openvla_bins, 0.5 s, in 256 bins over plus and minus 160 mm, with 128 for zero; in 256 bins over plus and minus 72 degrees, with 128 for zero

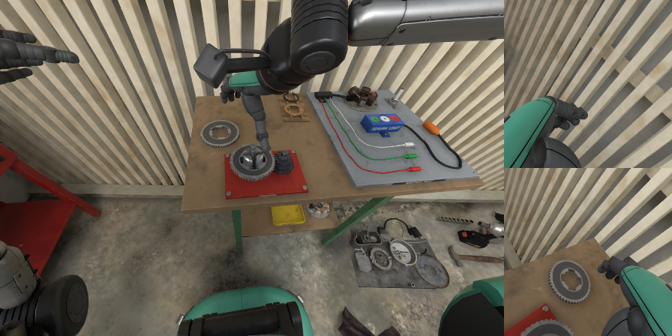R -16 -90 368, -6 57 82, -50 -72 47, 96, tips 15 -34 109, 21 128 109, 4 128 110, -13 128 107, -30 123 85. L -321 -185 278, 45 -44 78, 87 39 -29, 96, tips 15 12 123, 21 -106 124, 4 -106 125, -13 -107 122, -28 -104 102. Base. Camera 1198, 3 -60 -80

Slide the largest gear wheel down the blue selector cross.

107 108 159 146 109 107 255 128 128 128 128 128 128 128 128 128 128 128 128 128 128 128 128 128 128 128 128 128 255 128 128 128 128 128 128 128 128 128 128 128 128 128 128 128 128 128 128
